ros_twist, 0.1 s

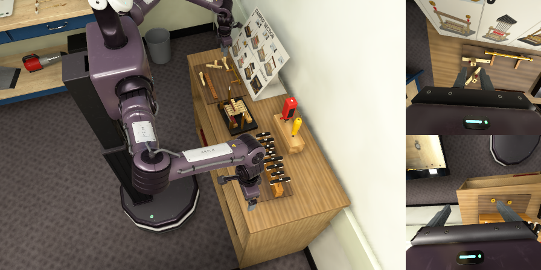R 363 -496 213, 0 0 -100, 0 100 0, 110. L 557 360 100, -1 0 -100, 6 -100 0, 30. Base. Camera 149 -869 1229, 11 54 -83, 96 -26 -4

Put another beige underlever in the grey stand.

right_twist: {linear: {x: 0.000, y: 0.000, z: 0.000}, angular: {x: 0.00, y: 0.00, z: 0.00}}
right_gripper: {position: 0.110}
left_twist: {linear: {x: -0.001, y: 0.003, z: -0.040}, angular: {x: 0.00, y: 0.00, z: 0.00}}
left_gripper: {position: 0.031}
cmd_vel: {linear: {x: 0.000, y: 0.000}, angular: {z: 0.00}}
